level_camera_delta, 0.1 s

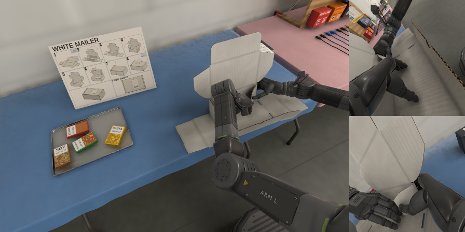R 312 638 645, -90 24 -37, -39 -7 92, 37, tips 14 13 124, 21 69 126, 4 62 126, -12 61 122, -28 90 109. L 248 678 540, 1 100 2, -89 2 -45, 93, tips 16 6 125, 21 -99 126, 5 -104 125, -13 -105 122, -27 -102 104. Base. Camera 1454, -5 77 63, 100 6 0

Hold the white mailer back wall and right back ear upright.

R499501498500500500465t503531493i499484495m501493496r500499500l500499500 L499507498498500502498t500499500i500498500m499502501r500500500l500499500 B500500500
